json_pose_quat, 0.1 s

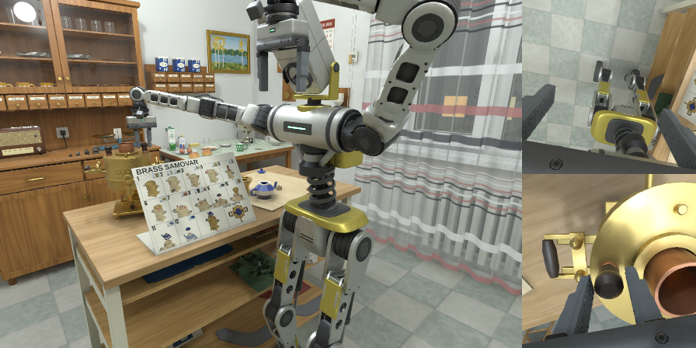R 357 -668 295, 0 0 -100, 99 -11 0, 35. L 307 147 528, 0 0 -100, 0 -100 0, 110. Base. Camera 765 662 524, -59 -76 -27, -79 62 -1
{"right": {"position": [0.357, -0.668, 0.295], "rotation": [0.000, -0.745, -0.668, 0.000], "gripper": 0.035}, "left": {"position": [0.307, 0.147, 0.528], "rotation": [0.000, -1.000, 0.000, 0.000], "gripper": 0.110}, "base": [0.000, 0.000, 0.000]}

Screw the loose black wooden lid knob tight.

{"right": {"position": [0.358, -0.668, 0.295], "rotation": [0.000, -0.568, -0.823, 0.000]}, "left": {"position": [0.307, 0.148, 0.528]}}
